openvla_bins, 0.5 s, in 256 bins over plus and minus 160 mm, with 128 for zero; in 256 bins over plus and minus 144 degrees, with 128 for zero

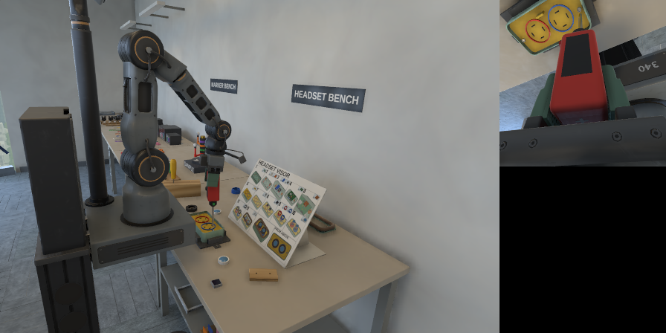R -138 51 1052, -16 95 26, 28 29 -92, 42. Base. Camera 610, 5 -96 -29

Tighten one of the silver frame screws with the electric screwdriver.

128 135 131 128 128 128 87 128 128 128
